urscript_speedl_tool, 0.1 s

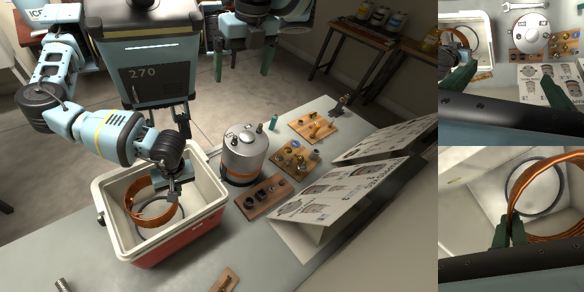R -98 601 318, -1 100 -1, -92 -1 -38, 7. L 70 275 467, 0 100 0, 95 0 32, 110. Base. Camera 1542, 4 76 65, 100 -6 0

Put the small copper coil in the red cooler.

speedl(in_tool([0.004, -0.007, 0.157, 0.00, 0.00, 0.00]), a=5) # right
rq_move(255) # right
speedl(in_tool([0.000, 0.000, 0.000, 0.00, 0.00, 0.00]), a=5) # left
rq_move(0) # left
set_base([0.000, 0.000, 0.00])
